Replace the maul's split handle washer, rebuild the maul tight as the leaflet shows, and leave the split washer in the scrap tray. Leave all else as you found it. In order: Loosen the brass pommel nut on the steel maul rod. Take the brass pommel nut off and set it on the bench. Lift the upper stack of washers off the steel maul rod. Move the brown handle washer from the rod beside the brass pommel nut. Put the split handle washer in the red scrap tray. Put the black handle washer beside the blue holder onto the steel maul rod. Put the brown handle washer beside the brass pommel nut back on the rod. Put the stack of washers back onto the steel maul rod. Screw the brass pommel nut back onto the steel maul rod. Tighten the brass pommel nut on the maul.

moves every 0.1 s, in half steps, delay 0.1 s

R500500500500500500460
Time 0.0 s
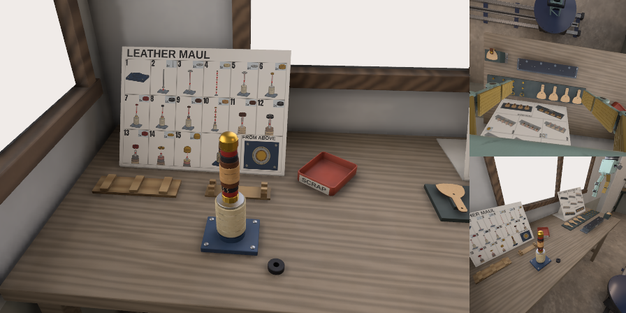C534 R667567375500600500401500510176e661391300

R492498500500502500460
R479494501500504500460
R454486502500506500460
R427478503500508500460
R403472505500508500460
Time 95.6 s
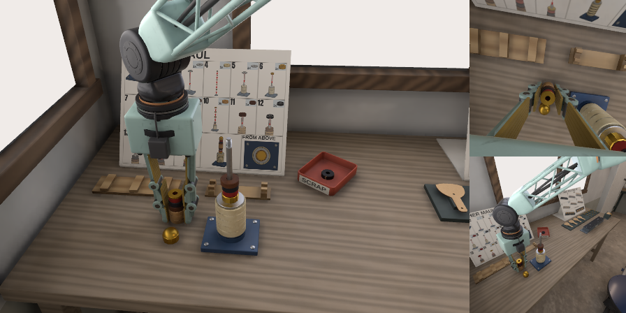C534 R468635398500600500599500489034e541493325

R500474500
R500446500
R500424500
R501404498
R500392500
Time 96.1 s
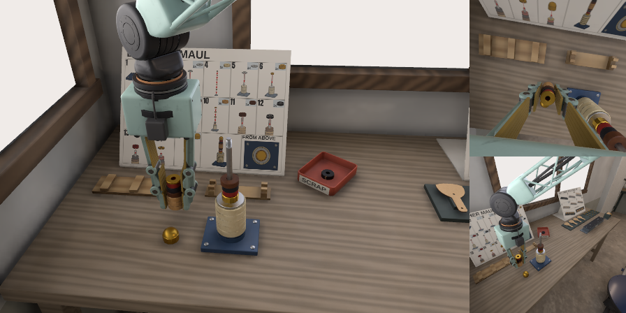C534 R468620398499600501599501489034e543482323

R502392499
R505392497
R507392496
R509390496
R514392493
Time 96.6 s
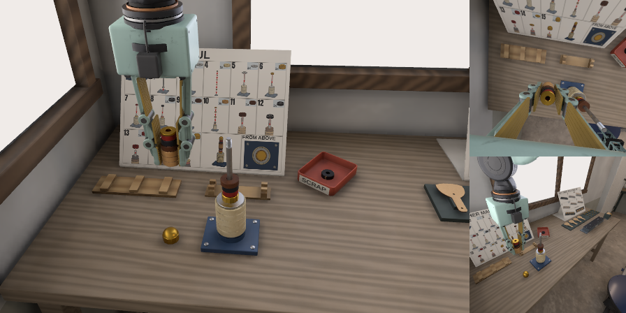C534 R470592398499600501599501489034e547464318

R522392489
R531400484
R546408477
R567436466
R584466458
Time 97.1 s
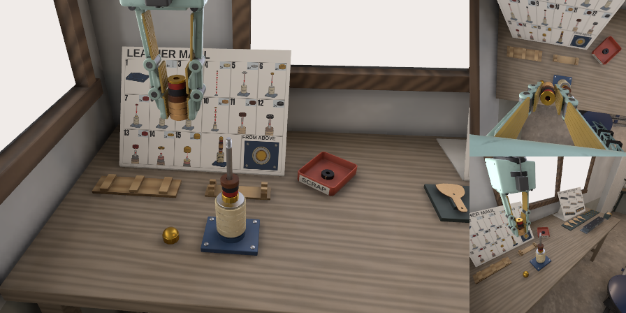C534 R480568392499600501599501489034e557442312

R589498456
R584516458
R557532472
R526540486
R507538498
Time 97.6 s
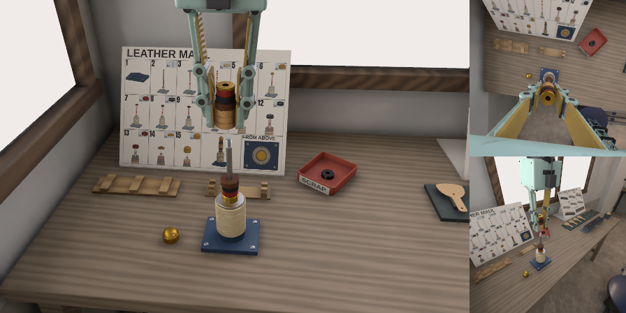C534 R497572384499600501599501489034e566429308

R500528500
R500518500
R500516500
R501510498
hold
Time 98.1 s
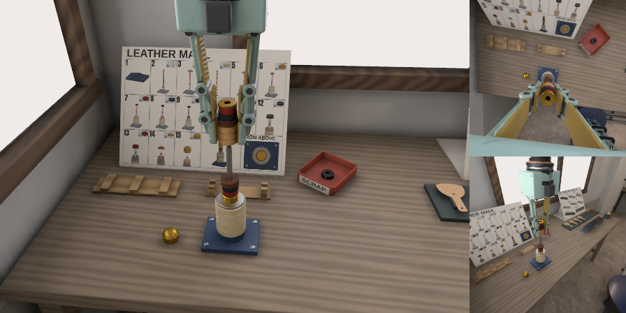C534 R497578384500600500599500489034e564432309

hold
hold
hold
R500510500
R500522500
R499532502
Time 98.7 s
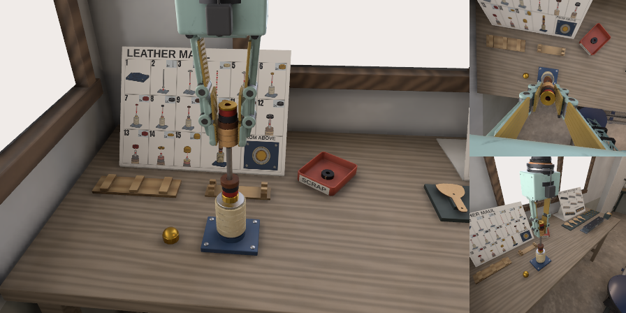C534 R497580384500600500599500489034e564433310

R499536502
R500540500
R500542500
R500538500
R500538500
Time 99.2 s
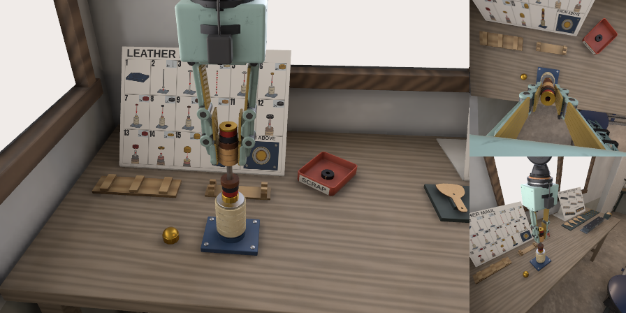C534 R497590384500600500599500489034e561438312

R501538498
R500534500
R500524500
R500514500
hold
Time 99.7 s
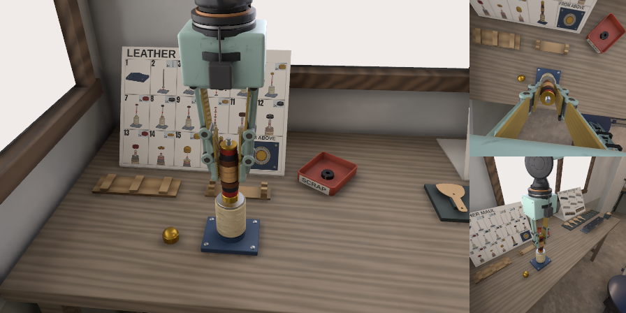C534 R497597384500600500599500489034e560442314

R500502500
hold
hold
hold
R500500500500500500516
hold
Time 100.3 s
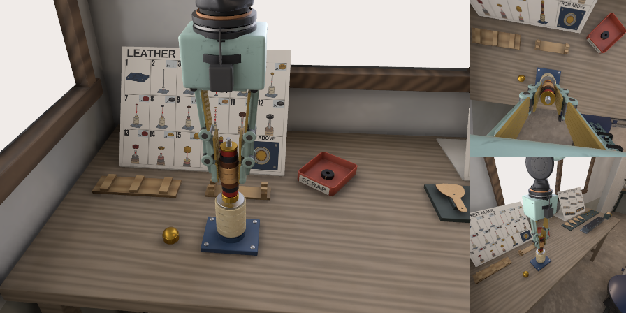C534 R497598384500600500599500489035e560442314

hold
hold
R500494500
R500484500
R500464500
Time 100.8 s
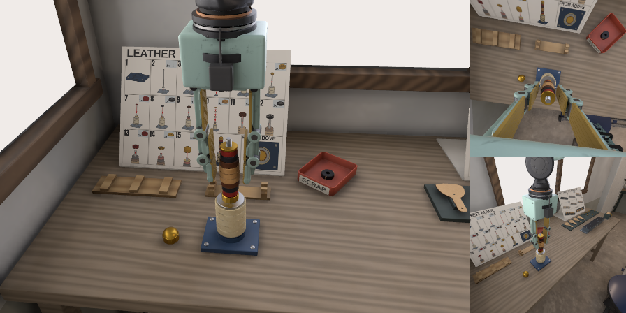C534 R497597384500600500599500489050e560442314

R500442500
R500426500
R500420500
R485426500
R459436499
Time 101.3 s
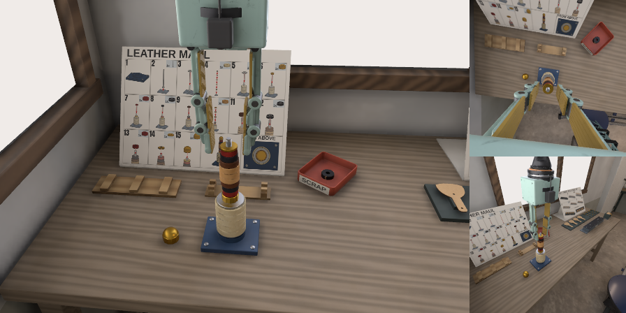C534 R496578384500600500599500489050e564432309

R428460499
R405490499
R401528500
R411564501
R434590501
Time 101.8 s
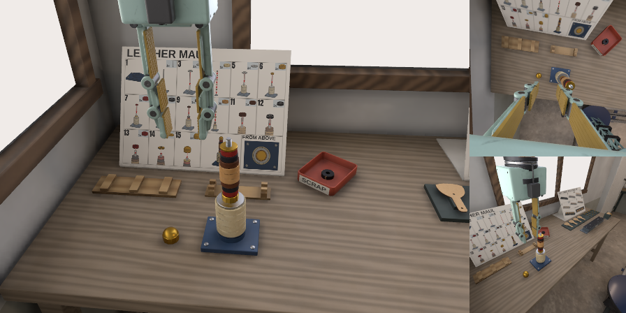C534 R475578384502600499599498489050e551446309

R452604500
R469612500
R479614501
R489614501
R494610500
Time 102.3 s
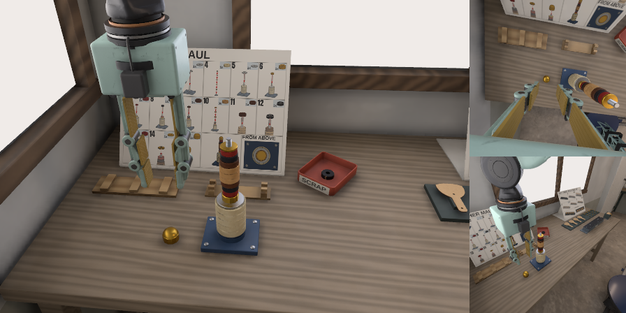C534 R467605384502600499599498489050e542466314

R498594501
R500572500
R501544498
R500522500
R500508500
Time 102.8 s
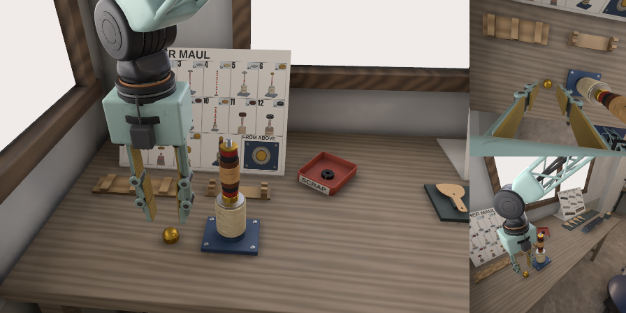C534 R466621384501600499599499489050e540474316

hold
R500502500
hold
hold
R500510500
R500524500
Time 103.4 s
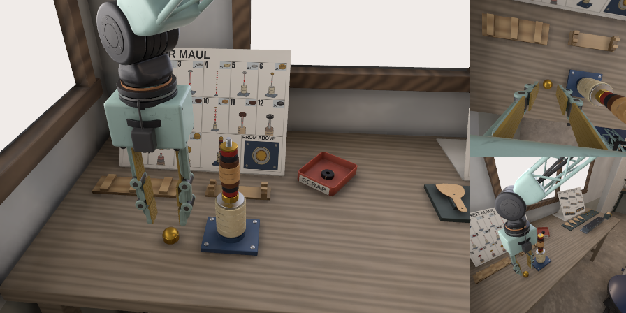C534 R466622384500600500599500489050e540475316

R500546500
R500558500
R500552500
R500534500
R500516500
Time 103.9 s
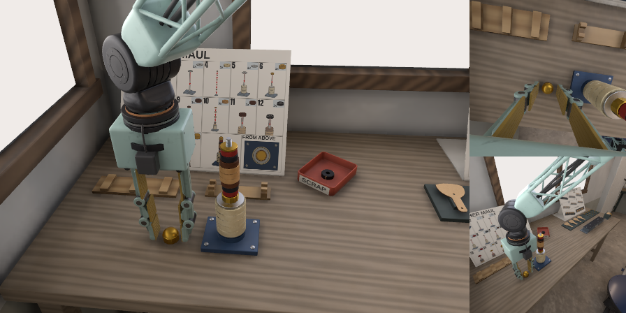C534 R466634384501600499599499489050e538483318

hold
R500500500
R500498500500500500460
R500500500500500500460
R500500500500500500460
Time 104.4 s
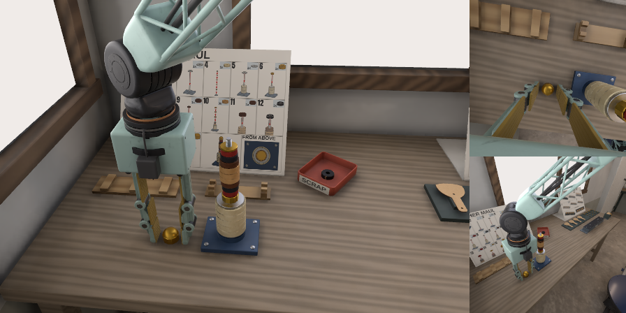C534 R466634384500600500599500489047e538483318

R500500500500500500460
R500500500500500500466
hold
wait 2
R500488500
R500474500
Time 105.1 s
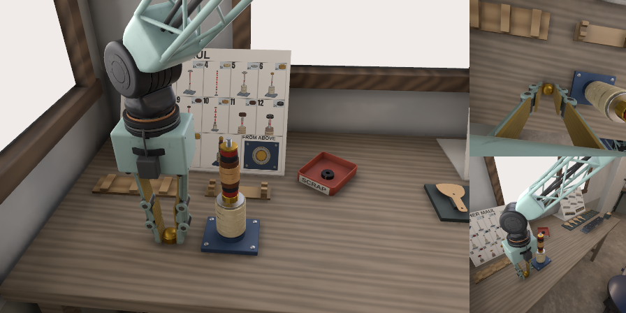C534 R466634384500600500599500489030e538483318

R500446500500492500500
R500424500500482500500
R500404500500476500500
R500394500498476499500
R502392501499478498500
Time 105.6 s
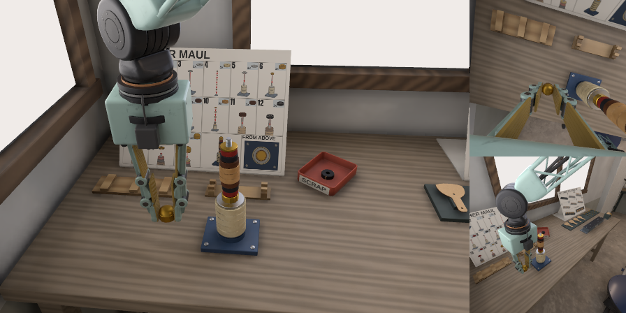C534 R466617384499600501600501502030e540472315

R504394501499478498500
R508392500499478498500
R510392501499478498500
R516394500499478498500
R523396500497478497500
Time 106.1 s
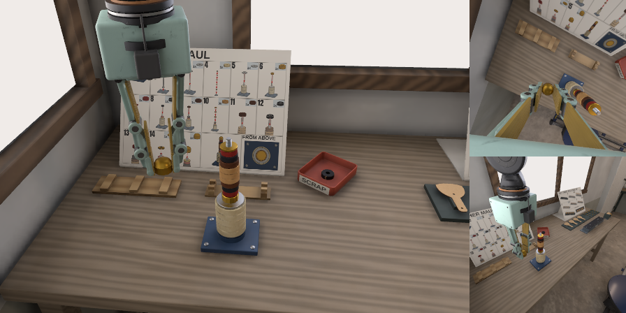C534 R469587384499600501597500524030e547452310

R533400501496478499500
R545406502498476499500
R570432502498476499500
R589462501499478498500
R596494503499478498500
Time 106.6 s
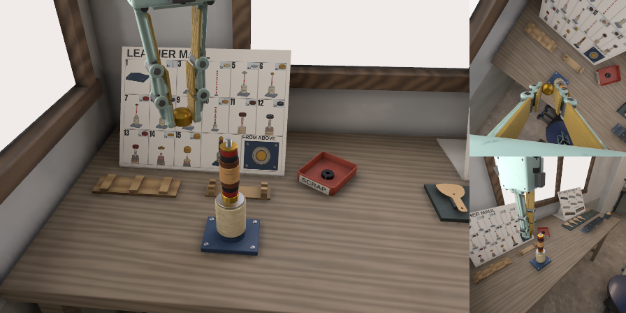C534 R483567384499600501590501544030e560434307

R591514502499480498500
R562532502499488498500
R529540501
R506534500499498496500
R500526500
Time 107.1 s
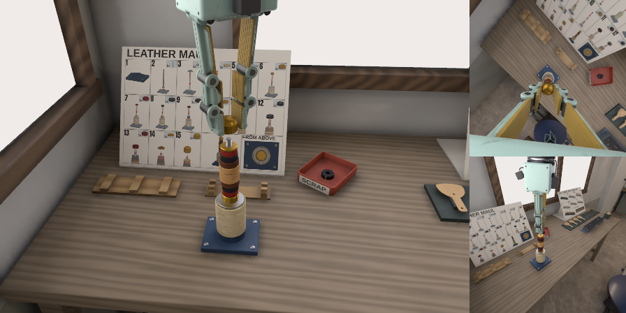C534 R497574384499600500585501553030e566430309

R500518500501500498500
R500518500
R500514500
R500510500
hold
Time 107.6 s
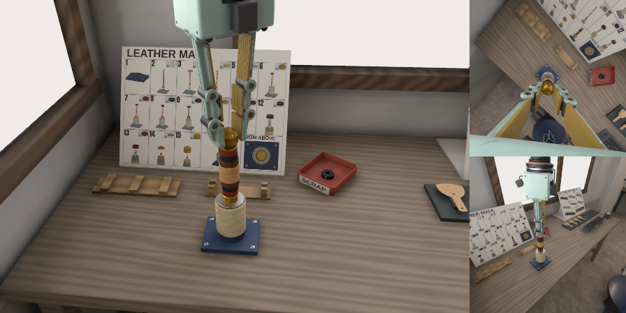C534 R497578384500600500585500553030e564433310

R500502500
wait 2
R500502500500534500500
R500502500500568500500
R500502500500582500500
R500502500500582500500
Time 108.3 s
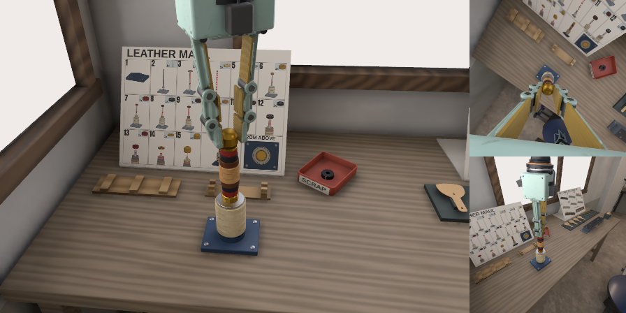C534 R497578384500600500597500524030e564433310

R500502500500584500500
R500502500500584500500
R500502500500584500500
R500502500500582500500
R500502500500582500500
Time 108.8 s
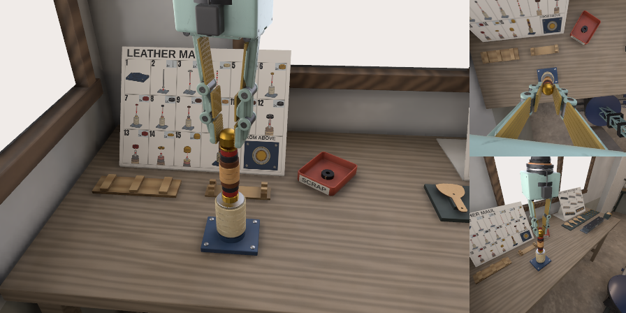C534 R497579384500600500587500451030e564433310

R500502500500582500500
R500502500500584500500
R500502500500584500500
R499502502500582500500
R499502502500582500500
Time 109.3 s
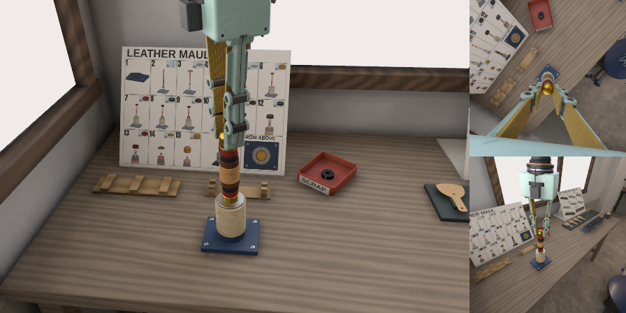C534 R497579384500600500529500404030e564432310

R500502500500582500500
R500502500502582501500
R500502500502584501500
R499502502500584500500
R499502502500582500500
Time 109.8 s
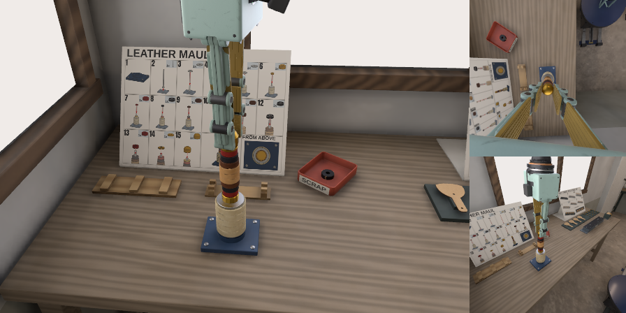C534 R497579384500600500456500410030e564432310

R500502500500582500500
R500502500500584500500
R500502500500584500500
R500502500500582500500
R500502500500582500500
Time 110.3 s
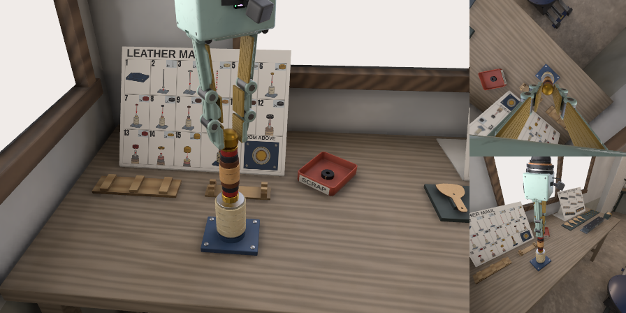C534 R497579384500600500406500465030e564432310

R500502500500582500500
R500502500500584500500
R500502500500584500500
R500502500500582500500
R500502500500582500500
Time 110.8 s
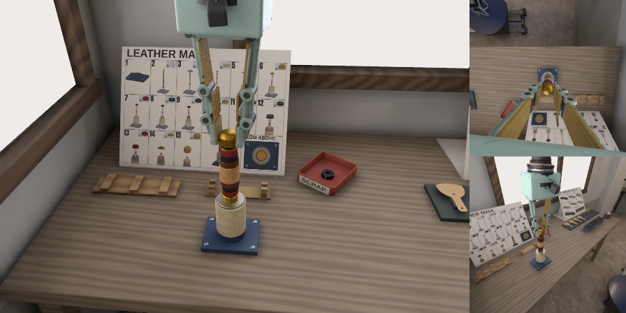C534 R497579384500600500408500539030e564432310

R500502500500582500500
R500502500500582500500
R499502502500582500500
R500502500500584500500
R500502500500584500500
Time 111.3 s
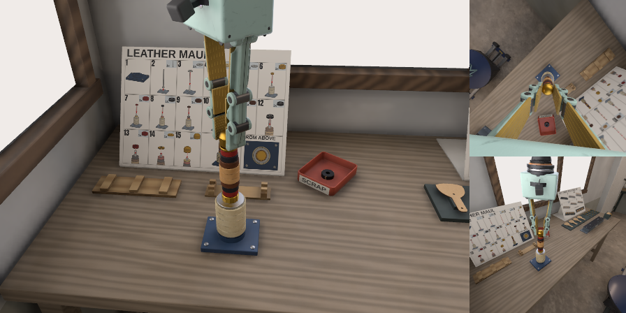C534 R497579384500600500459500591030e564432310

R500502500500582500500
R500502500500582500500
R500502500500582500500
R500502500500584500500
R499502502500580500510
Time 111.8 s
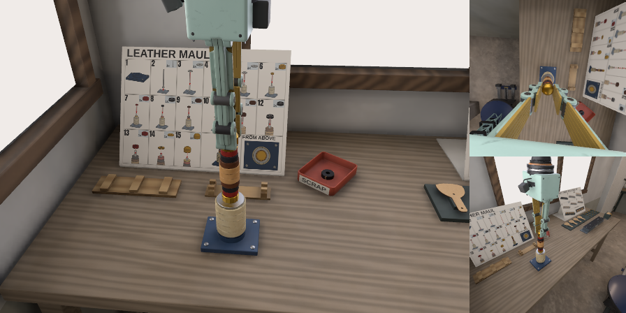C534 R497579384500600500533500594030e564432310

R499502502500552500500
R500502500500520500500
hold
R498498499500496500500
R498500499500468500500
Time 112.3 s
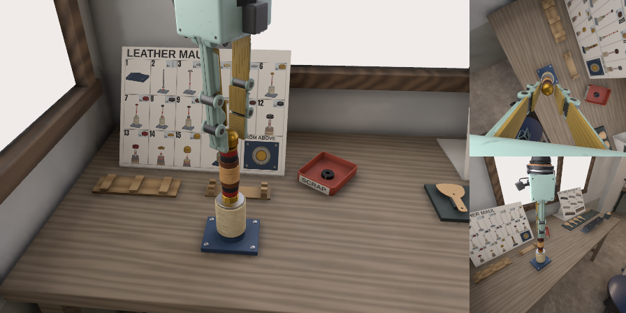C534 R497579384500600500561500579040e564433310

R500500500500438500500
R500500500500420500500
R500498500500416500500
R500500500500414500500
R500500500500416500500
